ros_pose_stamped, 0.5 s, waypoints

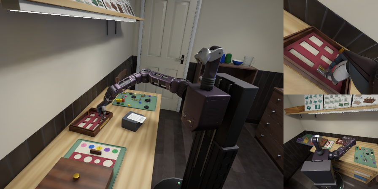R 577 -332 48, -8 22 -97, 85 -49 -18, 2, tips 13 28 105, 13 49 106, 6 38 53, -9 36 47, -18 35 43. Base. Camera 583 670 669, -25 -88 -41, -97 23 8
pose: {position: {x: 0.5772, y: -0.3318, z: 0.0478}, orientation: {x: -0.863, y: -0.492, z: -0.019, w: 0.114}}
gripper: {position: 0.0024}
thumb: {thumb_x: 0.0126, thumb_y: 0.0282, thumb_z: 0.1046}
index: {index_x: 0.0132, index_y: 0.0486, index_z: 0.1057}
middle: {middle_x: 0.0057, middle_y: 0.0378, middle_z: 0.0528}
ring: {ring_x: -0.0086, ring_y: 0.0356, ring_z: 0.0467}
little: {little_x: -0.0183, little_y: 0.0347, little_z: 0.0427}
base: {forward: 0.0000, left: 0.0000, turn_left: 0.000}

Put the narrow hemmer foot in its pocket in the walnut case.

pose: {position: {x: 0.5764, y: -0.3322, z: 0.0417}, orientation: {x: -0.863, y: -0.493, z: -0.020, w: 0.113}}
gripper: {position: 0.0000}
thumb: {thumb_x: 0.0135, thumb_y: 0.0414, thumb_z: 0.1006}
index: {index_x: 0.0152, index_y: 0.0359, index_z: 0.1008}
middle: {middle_x: 0.0057, middle_y: 0.0379, middle_z: 0.0528}
ring: {ring_x: -0.0090, ring_y: 0.0350, ring_z: 0.0473}
little: {little_x: -0.0178, little_y: 0.0342, little_z: 0.0432}
